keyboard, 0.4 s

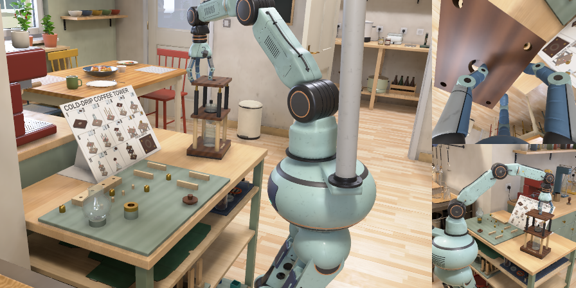R -47 345 1787, 7 100 0, -97 6 25, 69, tips 0 -37 155, 39 22 146, -39 23 147. Base. Camera 657, 1 33 94, 100 -4 0

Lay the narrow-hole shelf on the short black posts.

> d1 f19 x15
